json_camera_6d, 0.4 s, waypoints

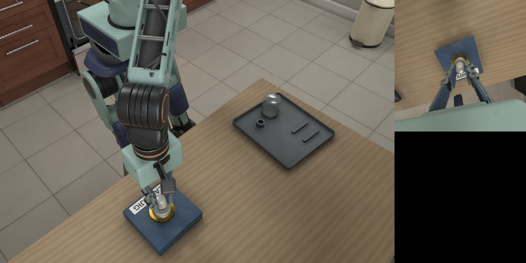R -80 146 728, 1 66 75, -77 48 -42, 24. Base. Camera 729, -1 -66 -75
{"arm": {"position": [-0.080, 0.146, 0.728], "rotation": [0.632, 0.578, -0.516, -0.775, 0.476, -0.416], "gripper": 0.024}, "base": [0.000, 0.000, 0.000]}

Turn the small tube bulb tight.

{"arm": {"position": [-0.080, 0.146, 0.728], "rotation": [0.287, 0.715, -0.637, -0.958, 0.219, -0.186], "gripper": 0.018}, "base": [0.000, 0.000, 0.000]}
